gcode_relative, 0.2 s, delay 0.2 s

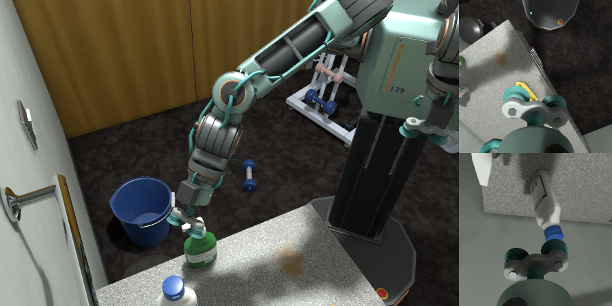R 681 -402 267, 60 -16 -79, 25 97 0, 40. L 456 -35 427, 0 0 -100, 0 100 0, 40. Camera 1062 -180 937, -64 -23 -73, -34 94 0

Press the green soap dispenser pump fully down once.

T1 G91 G1 X-24.6 Y2.1 Z-15.9 A-0.4 B-0.6 C-1.1 S40.0
